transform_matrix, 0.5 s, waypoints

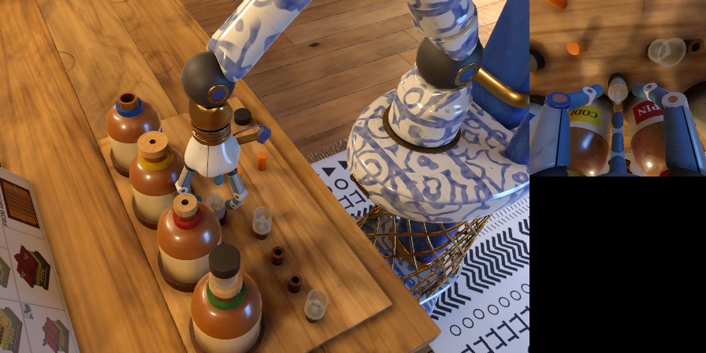R 528 -29 91, 0 1 -100, 57 82 1, 50, tips 0 -33 147, 28 16 147, -29 17 147. Base. Camera 718 446 744, -34 -55 -76, -88 47 5
matrix: -0.823 0.568 0.001 0.528 0.568 0.823 0.006 -0.029 0.003 0.006 -1.000 0.091; gripper: 0.050; thumb: 0.000 -0.033 0.147; index: 0.028 0.016 0.147; middle: -0.029 0.017 0.147
base: 0.000 0.000 0.000

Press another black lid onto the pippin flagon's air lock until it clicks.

matrix: -0.824 0.567 0.004 0.526 0.567 0.824 0.006 -0.028 0.000 0.007 -1.000 0.073; gripper: 0.040; thumb: 0.000 -0.028 0.147; index: 0.023 0.014 0.147; middle: -0.025 0.015 0.147
